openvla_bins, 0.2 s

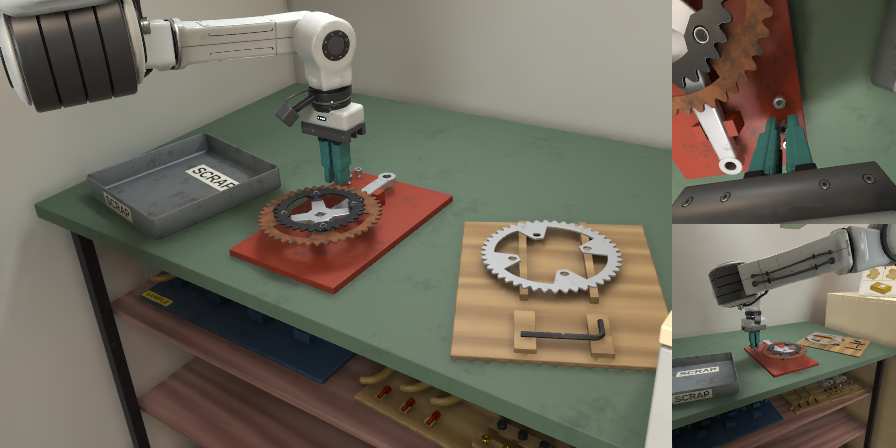R 2 -81 1252, 8 87 48, -78 -25 58, 11. Base. Camera 575, -9 -87 -48

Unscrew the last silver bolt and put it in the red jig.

129 134 131 128 128 128 71 128 128 128
